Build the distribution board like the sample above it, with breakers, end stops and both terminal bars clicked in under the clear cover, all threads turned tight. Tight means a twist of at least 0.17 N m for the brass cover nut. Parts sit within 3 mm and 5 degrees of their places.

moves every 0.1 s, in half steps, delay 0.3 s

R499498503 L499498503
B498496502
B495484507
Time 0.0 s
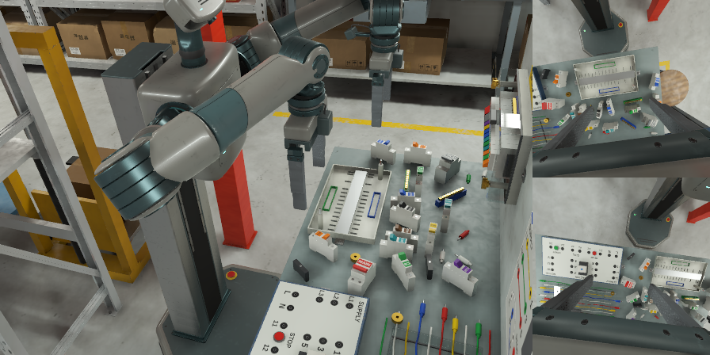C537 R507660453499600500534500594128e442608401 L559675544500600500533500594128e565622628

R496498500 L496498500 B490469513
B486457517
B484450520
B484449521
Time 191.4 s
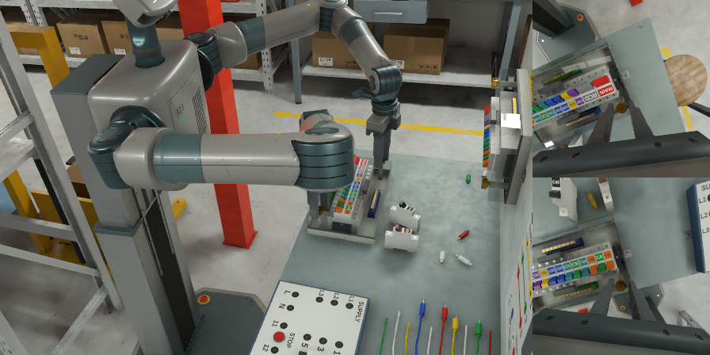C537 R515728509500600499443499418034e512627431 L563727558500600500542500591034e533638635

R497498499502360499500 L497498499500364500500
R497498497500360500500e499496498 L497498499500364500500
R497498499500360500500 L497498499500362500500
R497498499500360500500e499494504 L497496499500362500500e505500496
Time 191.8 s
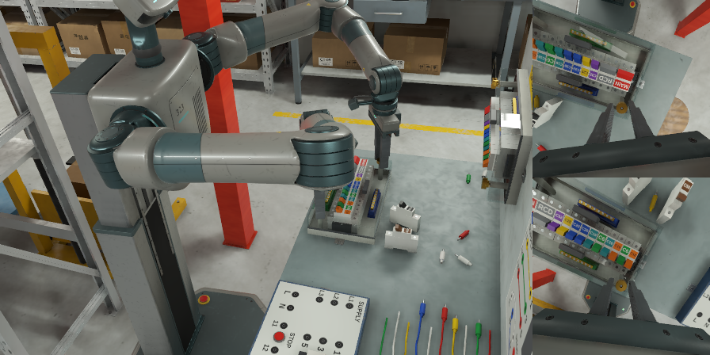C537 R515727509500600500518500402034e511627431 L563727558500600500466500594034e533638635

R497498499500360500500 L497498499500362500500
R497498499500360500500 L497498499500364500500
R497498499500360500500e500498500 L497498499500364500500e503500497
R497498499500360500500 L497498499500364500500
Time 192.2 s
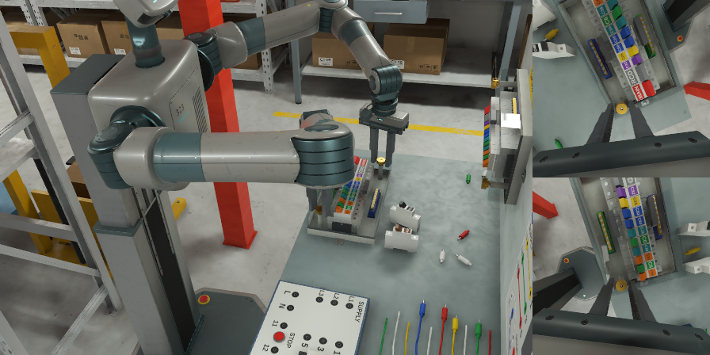C537 R515727509500600499584500446034e511626431 L563727558500600500409500541034e533638635

R497498499500360500500 L497498499500362500500
R497500499500360500500e500498500 L497496499502362499500
R497500499500360500500 L497496499502362499500
R497498499500360500500 L497498499500364500500e502500495
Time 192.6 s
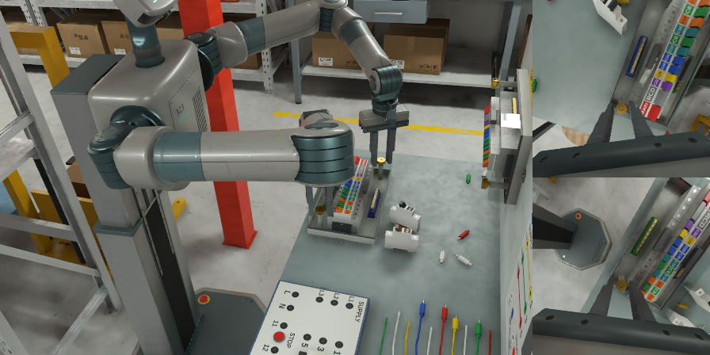C537 R515727509500600499597500525034e511626432 L563727558500600500407500463034e533638635

R497498499500360500500 L496498499500364500500
R497498499500360500500e500498500 L497498499500364500500
R497498499500362500500 L497498499502362499500
R497498499500362500500 L497498499502362499500
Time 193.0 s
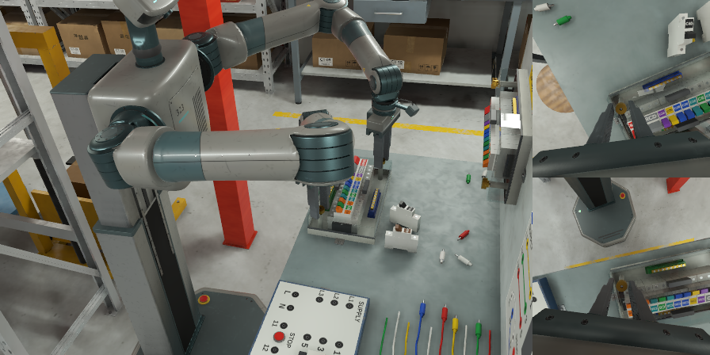C537 R515728509500600499548500588034e511625432 L563727558500600500462500407034e533639635

R497500499500360500500e501500502 L497498499502362499500e501504496
R497500499500360500500 L497498499500364500500
R497498499500360500500 L497498499500364500500
R497498499500360500500e501498502 L497498499500362500500e499502496
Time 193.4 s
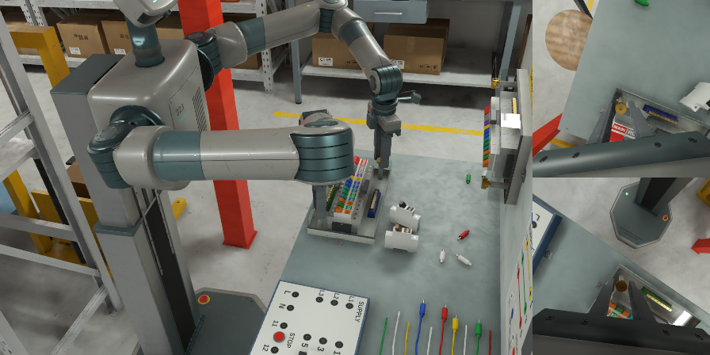C537 R515728509500600500469500595034e511625432 L563727558500600500541500409034e533639635

R497498499500368500500 L497496499502370499500
R497498499499406498500 L497496499502408499500
R497498499499448498500 L497498497500450500500
hold
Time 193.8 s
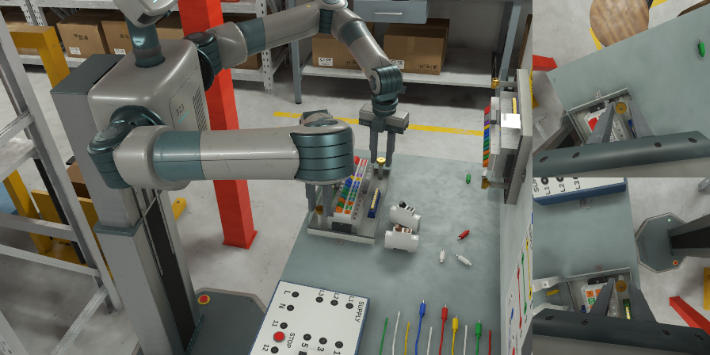C537 R515728509500600500410500543034e511624432 L563727558499600500594500465034e533639635

R497498499500496500475 L497498499500496500475
hold
hold
hold
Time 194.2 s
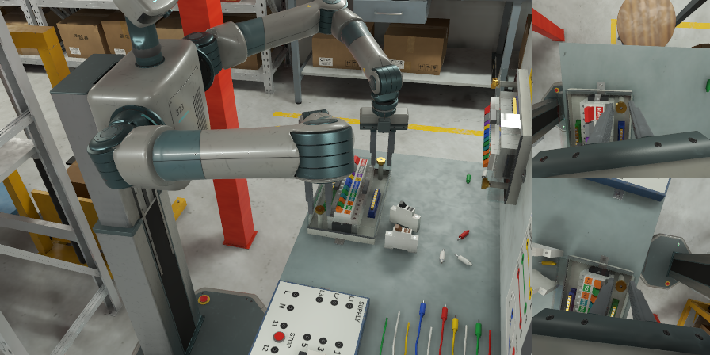C537 R515727509500600499402500522029e511624432 L563727558499600500599501486024e533640635

R497498499500508500500 L497496499500506500500
R497498499500544500500 L497496499500544500500
R497498499500588500500e499504498 L497496499499586498500e505496496
R497498499500620500500 L497496499499618498500
R497498499500634500500e500500500 L499496498499632498500
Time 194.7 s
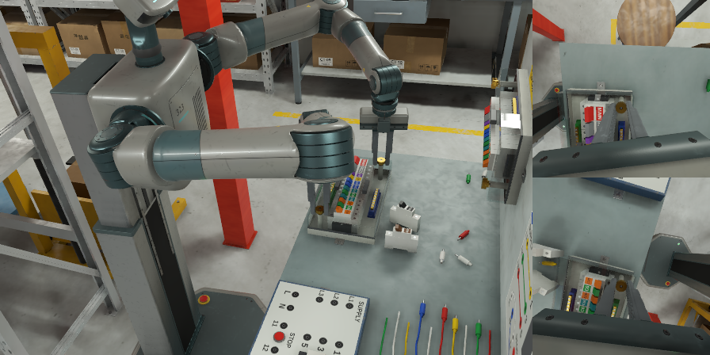C537 R515727509500600499403501525024e512624432 L563727558499600500599501483024e533640635

R497498499502638499500 L499496498499636498500
R497498499502638499500 L499496498499636498500
R497498499502638499500e500506494 L499496498499636498500e499498496
R497498499502638499500 L499496498500636500500
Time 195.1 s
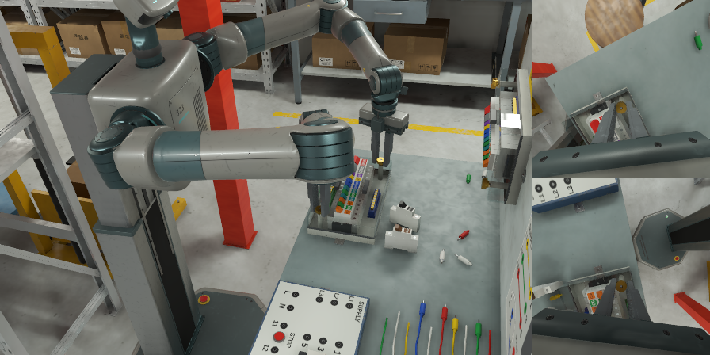C537 R515727509500600499440501580024e511624432 L563727558499600500567501426024e533639635

R497498497502640499500e499504498 L499496498498636501500
R497498497502640499500 L499496498498636501500
R497498497502640499500 L499496496498636501500
R497498497500638500500e499504496 L499496496497638499500e504498499
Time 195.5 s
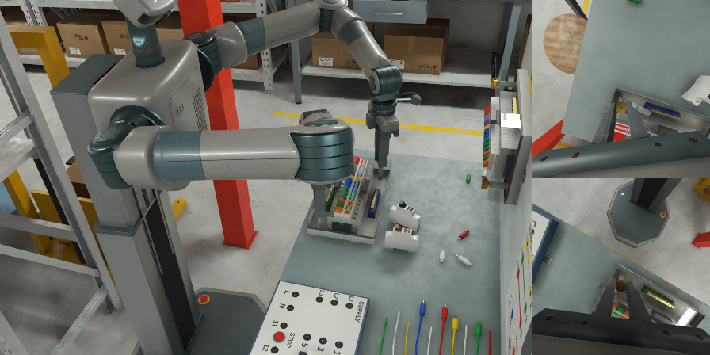C537 R515728509500600499516501599024e512625432 L563727559500600501494501400024e533639635

R497498497500638500500 L499496496497638499500
R497498497500640500500 L499496496498638501500
R497498497500640500500e500502500 L499496496498636501500
R497498497499640498500 L499496496498636501500
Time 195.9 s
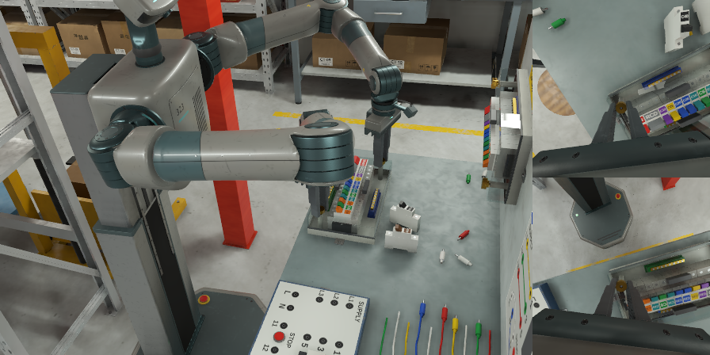C537 R515728509500600499583500556024e512625432 L563727559500600501424500435024e533638635

R497498497499638498500 L498496494498636501500e502494495
R497498497499638498500 L498496494498636501500
R497498497499638498500 L498496494500636500500
R497498497499640498500e501504496 L496496495500636500500
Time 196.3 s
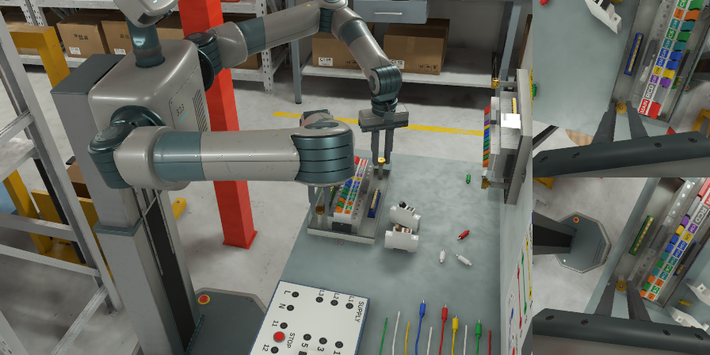C537 R515728509500600500598500478024e512626431 L563727559500600500400500509024e533638635

R497498497500640500500 L496496495500638500500
R495498498500640500500e500502500 L496496495500638500500
R495498498500640500500 L496496495500638500500
R497498497500640500500 L496496495500638500500e504498492
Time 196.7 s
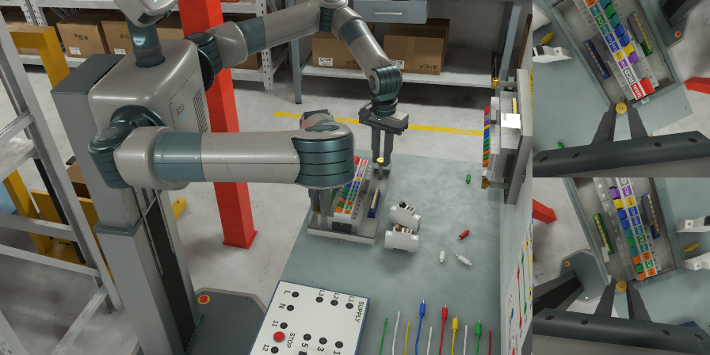C537 R515728509500600500551500414024e511627431 L564727559500600500436500577024e533638635

R497498497500640500500 L497496497500638500500
R499498496500634500500e500504500 L497496497500632500500
R499498496500598500500 L497496497500594500500
hold
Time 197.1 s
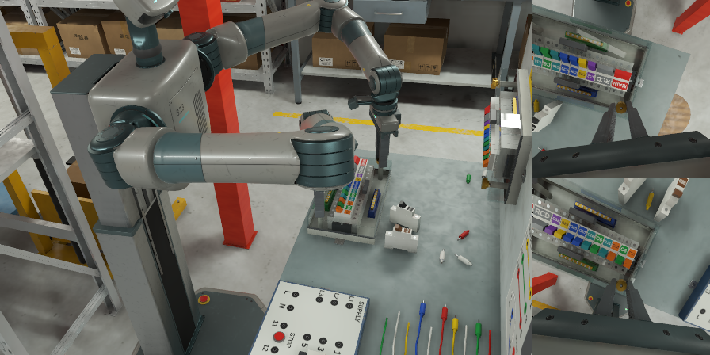C537 R515728509500600500474500403022e511628430 L563727559500600500510500599024e533638635

L497496497500520500500
hold
hold
hold
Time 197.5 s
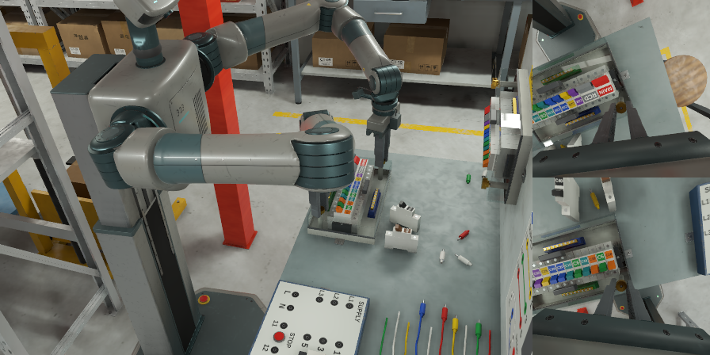C537 R515728509500600500430500428024e511627430 L564727558500600500556500583022e533638635

R497498497500546500500 L495496498500548500500
R497498497500584500500 L495496498500584500500
R497498497500580500500 L497496497500580500500
L497496497500548500500
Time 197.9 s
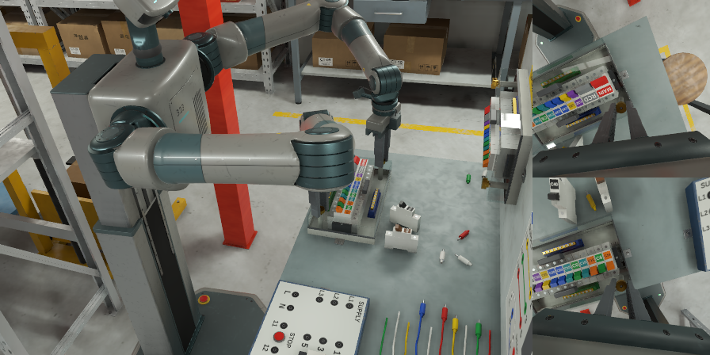C537 R515728509500600500426500433024e511627430 L564727558500600500561500579023e533638635

R496498499
L496496499500508500500
hold
hold
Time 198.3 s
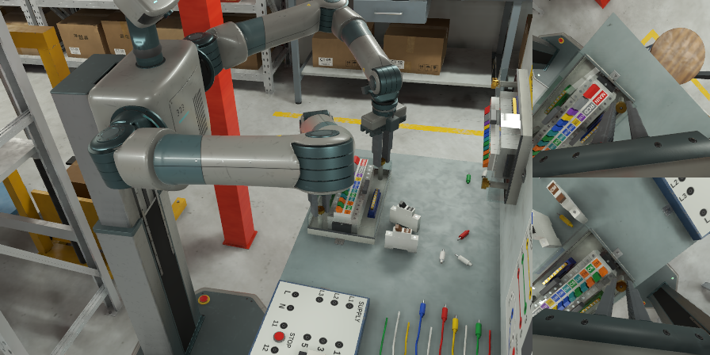C537 R515728509500600500407500463022e511628430 L564727558500600500584500554024e533638635

hold
R496498499500500500517 L497496499500502500516
hold
hold
L497498499
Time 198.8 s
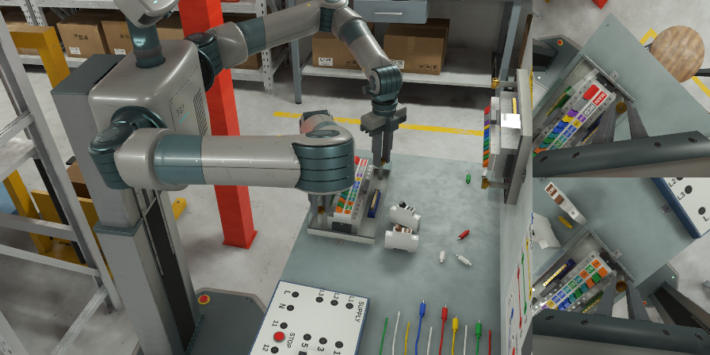C537 R515728509500600500407500463031e511628430 L564727558500600500585500553029e533638635

R499488498500498500500 L497490499500492500500
R499470498 L497472499500480500500e501480496
R499442490500496500500e490458489 L499444504500460500500e494468502
R496416478500494500500e479436476 L501416515500438500500
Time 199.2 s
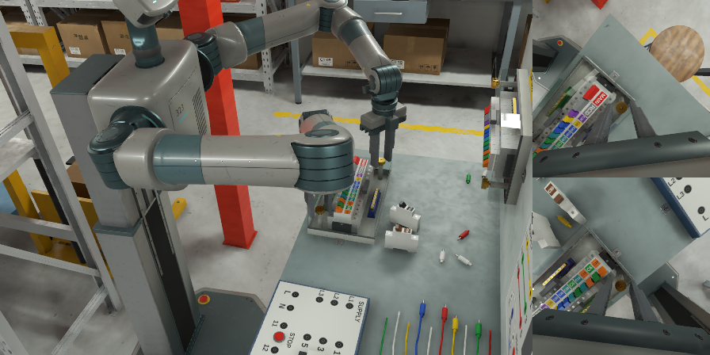C537 R515727509500600500407500463039e511628430 L563727558500600500585500553040e533638635

R498408452500494500500e465434444 L505408538500420500500
R495420421500494500500 L513418572500412500500
R497440391500494500500 L520436597500412500500
R498454375500494500500 L524452615501416502500
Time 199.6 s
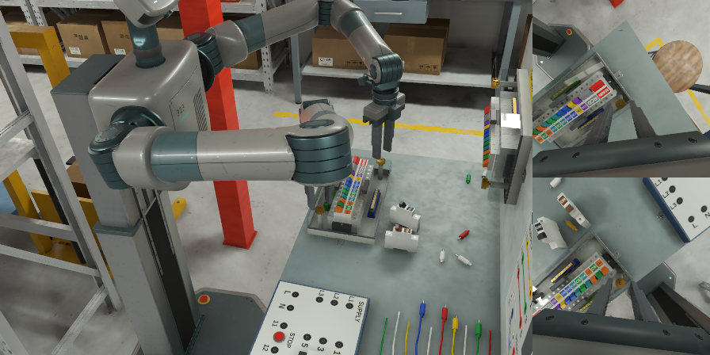C537 R515716506500600500408500460039e508619426 L564716561500600500564500577040e531631638

R497460372501494502500 L523460619503418501500
R497464372501494502500 L523464617502422499500e448492561
R496468387500494500500 L521468605502430499500
R497474408 L515474584502446499500
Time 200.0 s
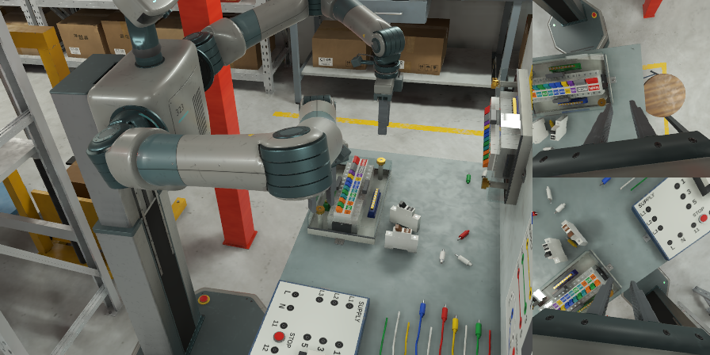C537 R515707486500600500410500457039e496615407 L568706579500600499519501598040e522629650

R495482438e457494458 L509482556500464500500
R497492467 L506490530500480500500
R499496485 L502494512
hold
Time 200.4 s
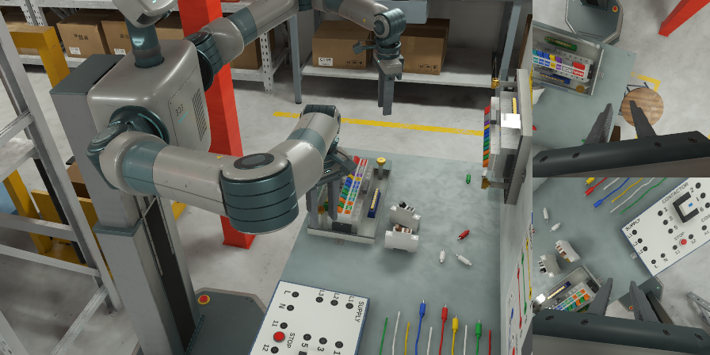C537 R515702470500600501411500455039e484614393 L571702594500600500484500599040e515628658

hold
hold
hold
hold
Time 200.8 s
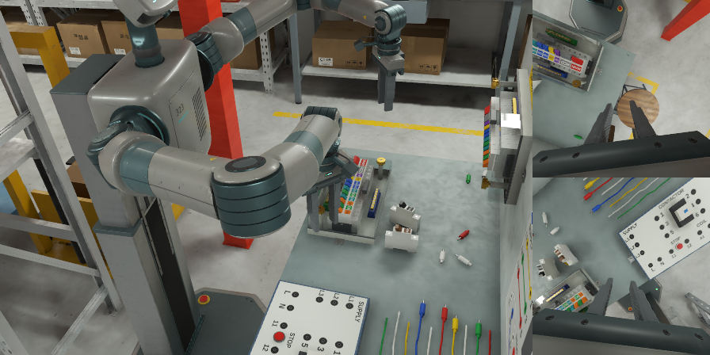C537 R515702468500600500411500455039e483613392 L572702596500600500480500598040e514628659

hold
hold
hold
hold
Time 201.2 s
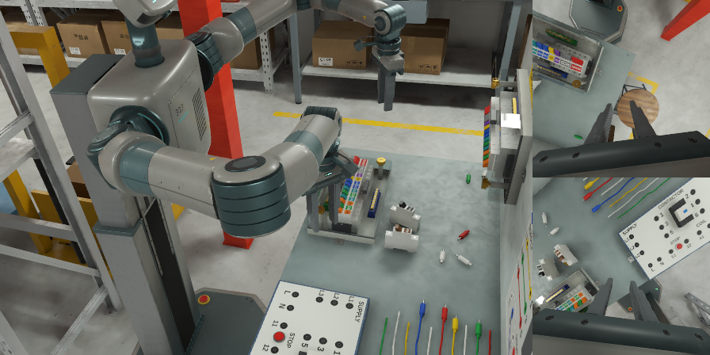C537 R515702468500600500411500455039e483613392 L572701596500600500480500598040e514628659

hold
hold
hold
hold
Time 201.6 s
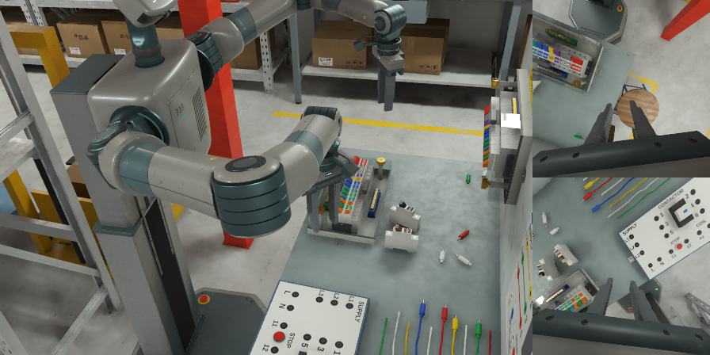C537 R515702468500600500411500455039e483613392 L572701596500600500480500598040e514628659

done
